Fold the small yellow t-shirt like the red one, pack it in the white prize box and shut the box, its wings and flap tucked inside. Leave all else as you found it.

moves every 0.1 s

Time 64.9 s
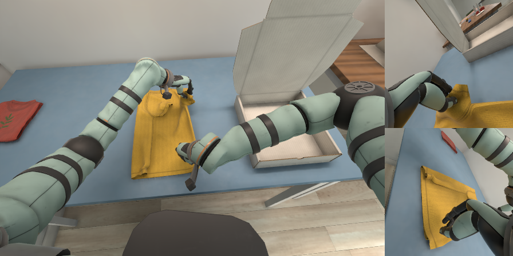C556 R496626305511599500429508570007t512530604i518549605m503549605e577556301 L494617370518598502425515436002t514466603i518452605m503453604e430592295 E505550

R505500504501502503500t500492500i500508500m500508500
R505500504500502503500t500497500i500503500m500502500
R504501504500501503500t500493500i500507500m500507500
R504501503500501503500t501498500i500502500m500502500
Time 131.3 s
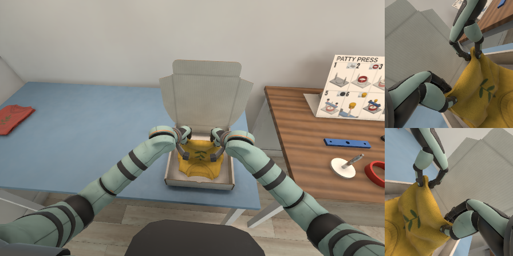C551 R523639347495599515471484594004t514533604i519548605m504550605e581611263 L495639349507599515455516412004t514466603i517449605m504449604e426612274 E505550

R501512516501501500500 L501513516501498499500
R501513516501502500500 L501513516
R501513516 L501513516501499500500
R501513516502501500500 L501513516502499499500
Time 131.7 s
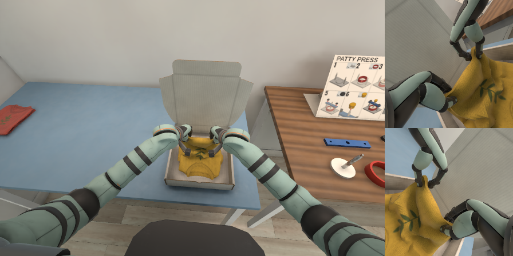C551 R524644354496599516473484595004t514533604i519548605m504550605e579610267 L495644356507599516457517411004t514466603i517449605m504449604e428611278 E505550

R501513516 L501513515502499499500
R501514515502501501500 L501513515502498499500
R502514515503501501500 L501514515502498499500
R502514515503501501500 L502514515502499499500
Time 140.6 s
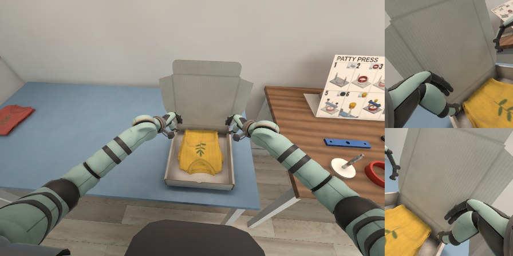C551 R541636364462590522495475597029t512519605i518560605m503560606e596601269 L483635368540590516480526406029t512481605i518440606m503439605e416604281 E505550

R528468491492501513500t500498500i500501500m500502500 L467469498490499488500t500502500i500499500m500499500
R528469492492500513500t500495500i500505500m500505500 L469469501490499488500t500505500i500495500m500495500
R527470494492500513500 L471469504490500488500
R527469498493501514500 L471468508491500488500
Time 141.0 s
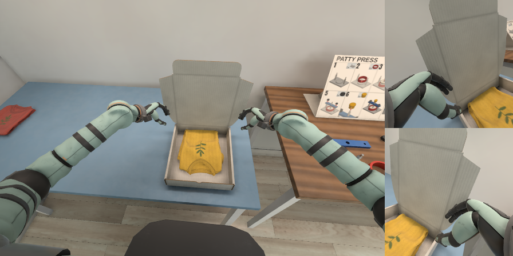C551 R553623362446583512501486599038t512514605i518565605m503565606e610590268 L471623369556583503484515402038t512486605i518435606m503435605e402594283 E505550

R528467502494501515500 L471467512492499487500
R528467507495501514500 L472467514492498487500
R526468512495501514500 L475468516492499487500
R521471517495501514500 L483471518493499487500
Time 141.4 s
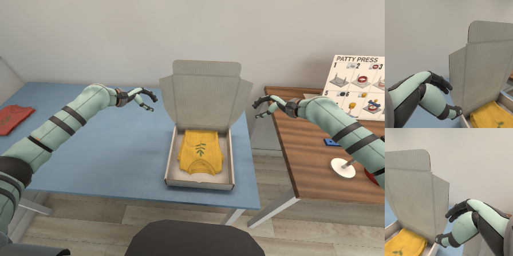C551 R564609366429570507504495600039t512513605i518566605m503565606e616581269 L460609375571570495488505401040t512486605i518435606m503434605e395585287 E505550

R515475523496502513500 L492476520494498487500
R507480530497502512500 L501481527495498489500
R499484533498502509500 L507484533496498492500
R487491524499502505500 L515490524498498495500
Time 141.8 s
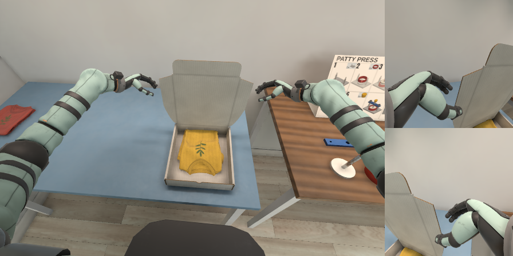C551 R565601379419558506507500600039t512513605i518566605m503565606e610579278 L461601387581558493491500400040t512486605i518435606m503434605e402581295 E505550

R478496512500502502500 L522496510
R476498503 L523498499
R480498499 L520497494
R488498498500500500500 L512498495
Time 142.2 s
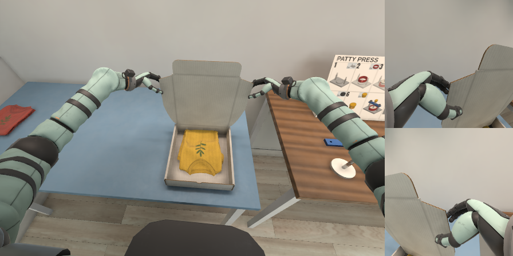C551 R556601381419558507508500600039t512513605i518566605m503565606e606579282 L470600388581558493492500400040t512486605i518435606m503434605e407581298 E505550

R496498499
L501499500
hold
Rt500505500i500497500m500497500 Lt501496500i500504500m500503500
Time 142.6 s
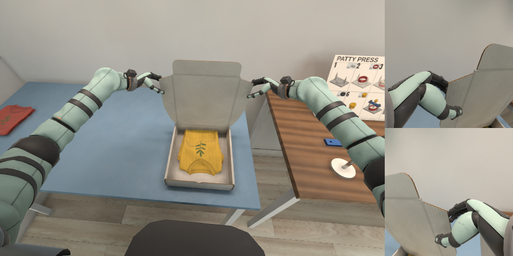C551 R556601381418558506508500600039t512513605i518566605m503565606e605579282 L471601388581558493492500400040t512486605i518435606m503434605e408582298 E505550

Rt500507500i500495500m500494500 Lt501493500i500506500m500505500
Ri500495500 Lm500505500
Rt500506500i500495500m500494500 Lt500495500i500507500m500506500
Rt500505500i500495500m500494500 Lt500496500i500507500m500506500
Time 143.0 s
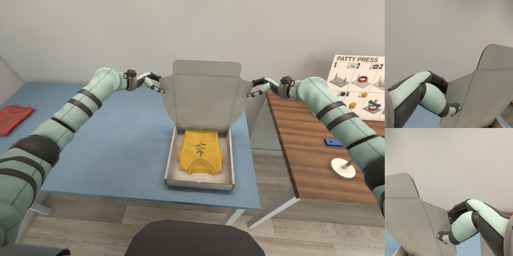C551 R556600381419558507508500600027t512520605i518561605m503559606e605579283 L471601388581558493492500400028t513480605i518441606m503439605e407582299 E505550

Rt500505500i500495500m500494500 Lt500496500i500507500m500506500
Rt500505500i500495500m500494500 Lt500496500i500507500m500506500
Rt500505500i500495500m500494500 Lt500496500i500507500m500506500
Rt500505500i500495500m500494500 Lt500496500i500507500m500506500
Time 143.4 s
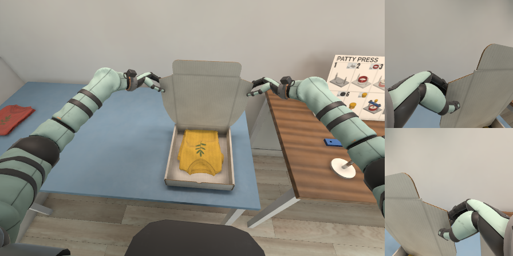C551 R556601381419558507508500600014t513526605i518554605m503551606e605579282 L471601388581558493492500400014t513475605i518450606m503447606e407582298 E505550

Rt500505500i500495500m500494500 Lt500495500i500507500m500506500
Rt500506500i500495500m500494500 Lt500495500i500507499m500506500
Rt500506500i500495500m500494500 Lt499495500m500506500
Rt500506500i500494500m500495500 Lt499495500i500504499m500506500
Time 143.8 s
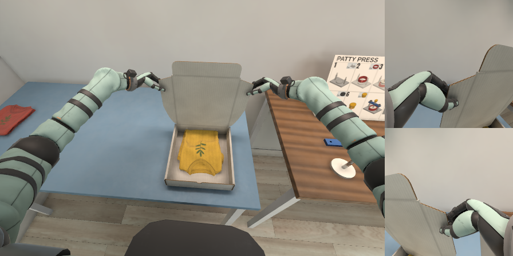C551 R556601381419558507508500600003t513532605i518548606m503545606e605579282 L471601388581558493492500400003t513470605i518456606m503454606e407582298 E505550

Rt500501499i500494500m500498499 Lt500495500i500501500
Ri500494500 Lt500497499i500503499m500501499
Rt500507498i500498499m500496498 Lt501493497i499506498m500502498
Rt501512497i500497498m501495498 Lt501490496i499508497m500503498
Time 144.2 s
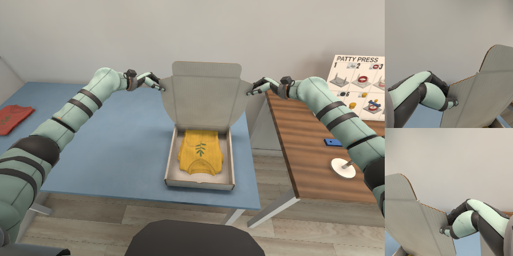C551 R556601381419558507508500600000t512532605i518544606m503544606e605579282 L471601388581558493492500400000t513469605i518457606m503456605e408582298 E505550

Rt501516495i499496497m501494498 Lt501489496i499508497m500503498
Ri499495497 Lt501489496i499509496m501504498
Rt501513495m500493497
hold
Rt501512496i500494498 Li500508497m500503499
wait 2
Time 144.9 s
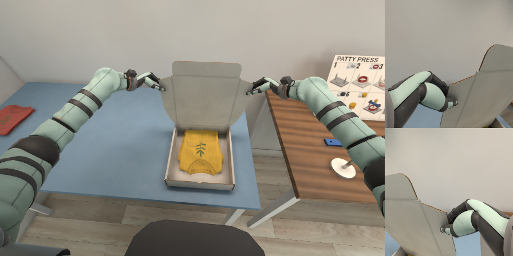C551 R556601381419558507508500600000t512534605i518545605m503545606e605579282 L471601388581558493492500400000t513468604i517458606m504457605e408582298 E505550

hold
hold
R500499498 L500497498
hold
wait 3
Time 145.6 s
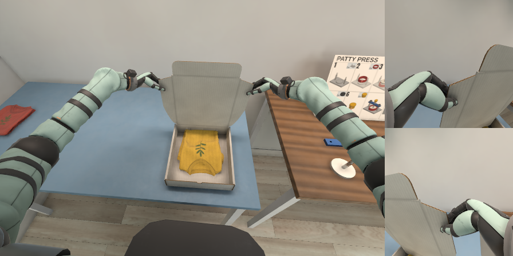C551 R556601381419558507508500600000t513534605i518545605m503545606e605579282 L471600388581558493492500400000t513468604i517458606m504457605e407582298 E505550

R500498497500503500500 L499498498500497500500
R500498496500506500500 L499498497500494500500
R500499495500509500500 L499499495500491500500
R500499494500512500500 L499499493500488500500
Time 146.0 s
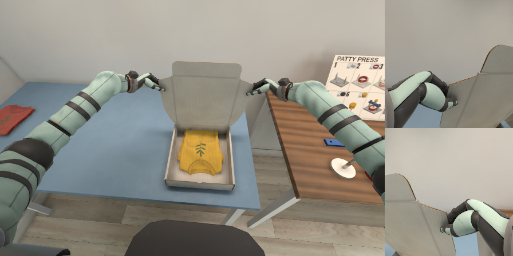C551 R556601380419558513517500599000t513534605i518544605m503545607e608578280 L471601387582558500501500400000t513468604i518458605m504456605e405582296 E505550

R499499493500514500500 L499498493500486500500
R499499492500515500500 L500498493500485500500
R499499492500515500500 L501498493500485500500
R498499493500515500500i499496498m501491495 L501499493500485499500
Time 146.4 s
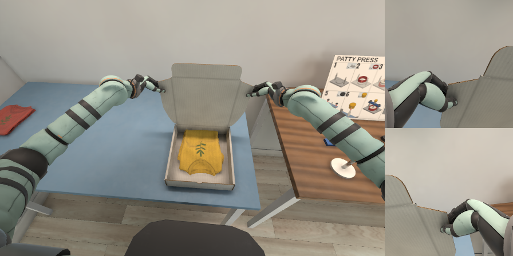C551 R556601378425558533540500592000t512534605i518544605m503546607e611580276 L471600385579558520525500403000t512468604i517458605m504455606e402585292 E505550

R497499493500516500500 L501499493500485499500
R496499493500516500500 L502498492500484500500
R496499494500516501500 L503498492500484500500t504489497m500506497
R495499493500516501500 L504498493500484500500
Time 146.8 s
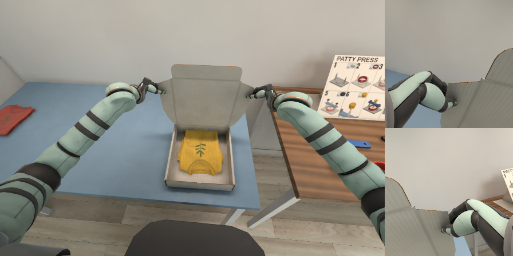C551 R555600376435558550561500579000t510534605i517544605m503548607e606590272 L471600383572558538547499412000t511469604i517458605m503454606e406594288 E505550

R494499493500516500500t505512496m501490495 L505499492500484500500
R493499493500516500500 L507499492501484500500
R491499493500516500500 L508499492500484500500
R489499494500515500500 L509499492500485500500
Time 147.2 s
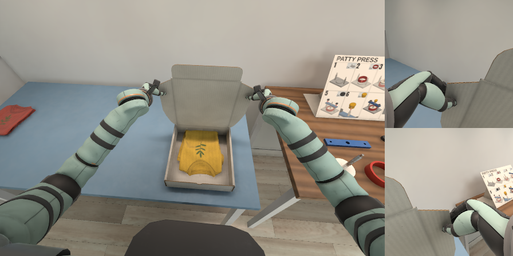C551 R554600374449558564578500562000t510537604i517546605m504550608e596599271 L471600381561558554567499426000t510468604i518457606m503453607e417602285 E505550

R488500494500514501500 L510499493500486500500
R488499494500513501500t507508498m500486494e473511504 L511499493500486500500t507490497m501508496
R489499496500510500500 L511499494500489500500
R490499497500507500500 L510499496500493500500
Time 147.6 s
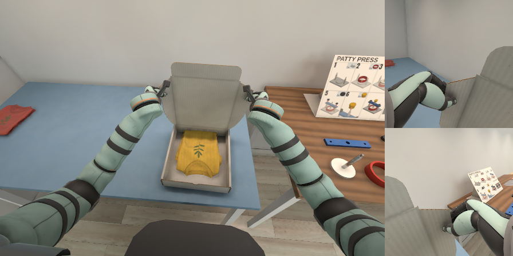C551 R552600372461557572588499548000t509538604i517547605m502551608e586604271 L473600379550558565579500439000t512465604i518456606m503453606e428607283 E505550

R492499498499504500500 L507499497500497500500t506493498m501509496
Rt508507497m502486493 L505499498
hold
Li499512495m500508496
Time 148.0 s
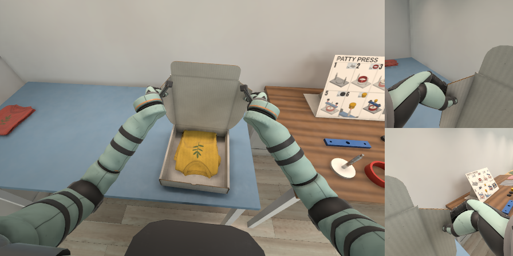C551 R551600372463558573589500545000t510537604i517547605m503550608e583605272 L474600379548558566581500441000t513466604i518455606m504455606e430608283 E505550

hold
hold
Lt503492497i498510496m500507497
Rt508509497i500491497m501483491 Lt504490496i498513495
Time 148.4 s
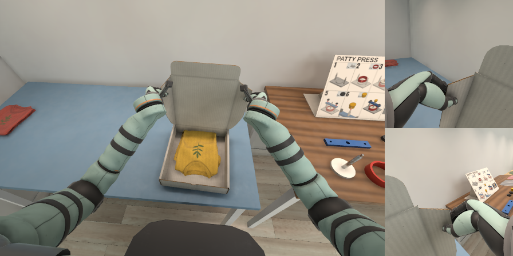C551 R551600372463558573589500545000t510537603i517547605m503550608e583605272 L474600379548557566581500441000t513466604i518456606m503455606e430608283 E505550

R496499498500502501500t509517493i499485494m501479489 L504499497500499500500t504482491i498519491m501510494
R495499496500504501500t510521490i499483492m501478487 L505499495500496500500t505478489i498522489m501512493
R493500494500507500500t510522489 L506499493499493500500
R492499494500510500500t511523489 L508499492499491500500
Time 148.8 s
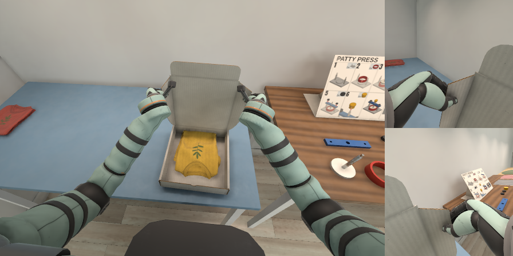C551 R551600370469557576593500537000t510537604i518545605m504549607e579607271 L474600377542558570586500449000t514466604i518457606m506456605e434609282 E505550

R490499495499510500500 L510500493500491500500m498512494
R488500496499508500500 L512500494500493500500t504478489e519500501
R487500497500506500500 L513500495499494500500e517499502
R486499498500505500500 L514499496499496500500
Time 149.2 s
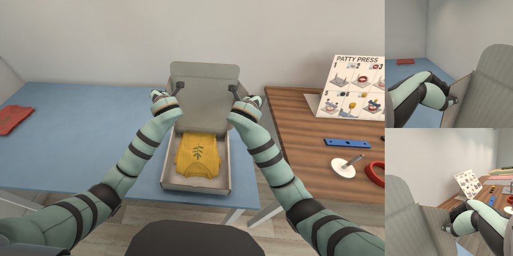C551 R548600369479557579597500526000t512537604i519546605m504547607e571609272 L477600375533558575591500460000t515467604i518457606m507457605e442610281 E505550

R487499499 L514499496
R488499500e493497505 L512499497500500500500
R490499500i497483492m501484491e496497505 L510499498
R492499499e496498503 L508499499
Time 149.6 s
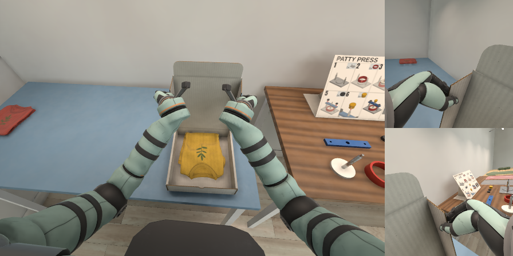C551 R545600369481557580597499524000t516535605i519546605m504544605e567608273 L480600375531557576592500462000t515467604i518457606m507457605e446610281 E505550

Re497499502
Rt504525488m501486492
L505499498
hold
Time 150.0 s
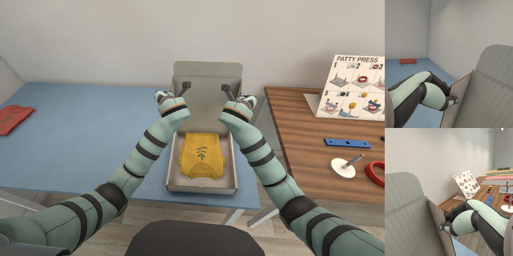C551 R544600369481557580597499523000t517535605i519546605m504544605e567608273 L480600375531557576592501462000t516467604i518457606m507457605e446610281 E505550

hold
Rt501519491i497487494m500489494 Lt502481492i498516492m497508495
Rt500507498i499495498m500496498 L504500499499503499500t500493498i499506498m499503499
R497499499t500499500i501500500m500501500 Lt500501500i500499500m501500500
R498499499499497501500i501501500 L502500498500503500500i501500500
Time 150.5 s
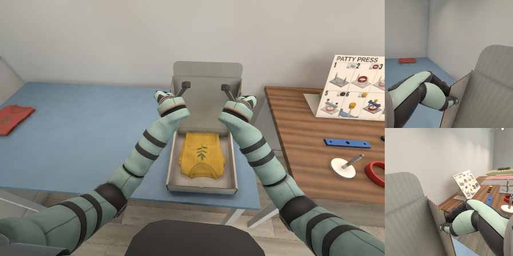C551 R544600369481557580597499524000t517534605i518547605m504544606e567608273 L480600375532557575592500461000t515468604i518455606m505457605e446610281 E505550

Rt500499500i501501500m500501500 Lt501501500m501499500
R499499499500497500500t500501500i500498500m500499500 L501499498499503500500t500499500i500502500m500501500
R500499498t500497500i501501499m500501499 L501499499t500502500i500496500m500497500
R500499498499498501500t499497500i500500499m500501499 L501499499i500495499m500497499
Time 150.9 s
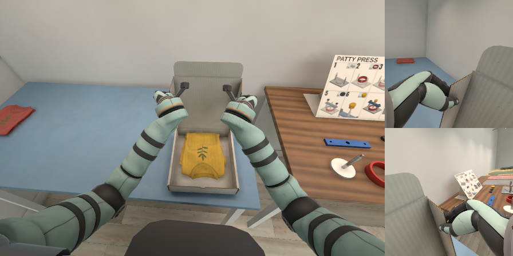C551 R544600369479557579596499526003t517533605i520550606m504547607e568608272 L480600374534558574591500458002t515469605i519454607m507455606e445610281 E505550

R500499499499498501500t498491499i500506498m500508498 L500499499500502500500t499508500i500487498m500491499
R500499499500498500500t498497500i499501499m499502499 L500499498500503500500t498502500i499494497m497496499
R500499498500498499500t497494500i499506499m499507499 L500499498t498507500i499491497m497493499
R500499498499498500500i498503499m499504499 L499499499500502500500i499497499m496496498
